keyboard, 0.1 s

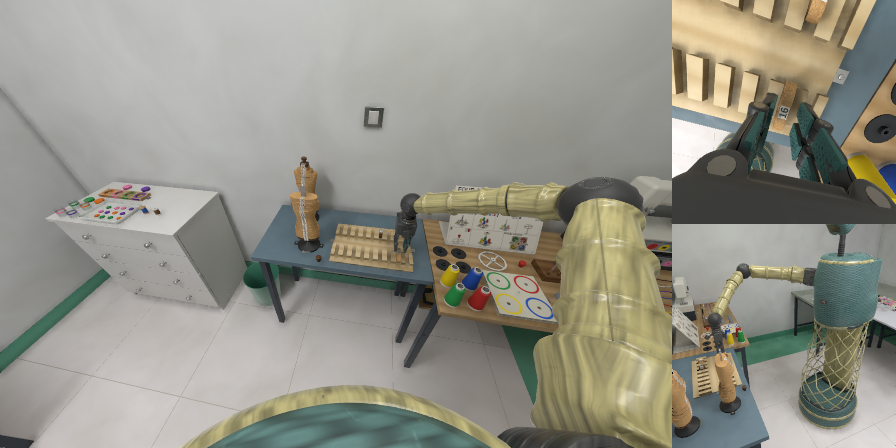R 295 737 722, -1 100 0, 99 1 -17, 29. Base. Head -10 40. Camera 823, 0 64 76, 100 0 0

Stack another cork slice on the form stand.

> f3
